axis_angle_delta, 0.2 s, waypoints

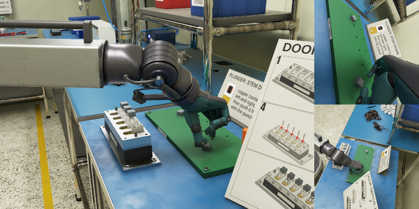R 836 -235 33, 21 -27 -94, 80 60 0, 10, tips 18 27 104, 18 69 105, 6 36 87, -9 31 78, -18 32 70. Base. Camera 504 -839 368, 31 89 -34, 94 -34 -4

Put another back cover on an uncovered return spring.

position: 0.1 0.0 -0.8; rotation: 0.02 -0.03 1.00 0.2; thumb: -0.1 -0.1 0.0; index: 0.0 -0.1 0.0; middle: 0.0 0.0 -0.1; ring: 0.0 0.0 -0.1; little: 0.0 0.0 0.1
base: 0.0 0.0 0.0
